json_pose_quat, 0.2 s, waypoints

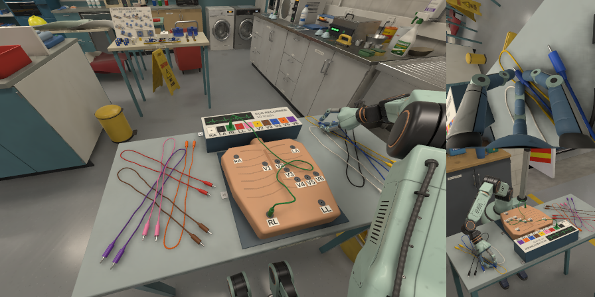R 577 -400 15, 67 21 -71, -68 -20 -71, 14, tips 0 -20 147, 12 5 145, -12 5 145. Base. Head -13 46. Camera 80 192 484, 68 -16 -72, -22 -97 0
{"arm": {"position": [0.577, -0.400, 0.015], "rotation": [0.310, -0.741, 0.552, -0.225], "gripper": 0.014, "thumb": [0.000, -0.020, 0.147], "index": [0.012, 0.005, 0.145], "middle": [-0.012, 0.005, 0.145]}, "base": [0.000, 0.000, 0.000], "head": [-0.225, 0.799]}

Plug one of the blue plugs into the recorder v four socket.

{"arm": {"position": [0.578, -0.400, 0.017], "gripper": 0.000, "thumb": [0.000, -0.019, 0.147], "index": [0.008, 0.005, 0.144], "middle": [-0.008, 0.005, 0.143]}, "head": [-0.223, 0.799]}
